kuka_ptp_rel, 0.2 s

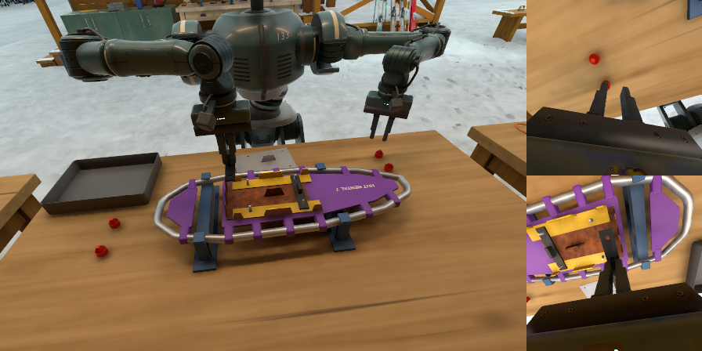R joints 105 33 -94 100 -77 92 67, 448 -112 174, 1 1 -100, 0 -100 -1, 7. L joints 74 86 -71 136 91 -93 17, 299 320 98, 0 0 -100, -55 -84 0, 24. Torso joints 341. Base. Camera 917 -69 501, -77 5 -64, 10 99 -4

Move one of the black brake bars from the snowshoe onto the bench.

R: PTP_REL {A1 0.68, A2 9.12, A3 0.35, A4 10.39, A5 0.22, A6 0.44, A7 1.39}
R: GRIP(0.0)
L: PTP_REL {A1 2.60, A2 -11.65, A3 1.18, A4 -3.42, A5 0.88, A6 -4.73, A7 13.03}
SET_torso({t1 1.7})
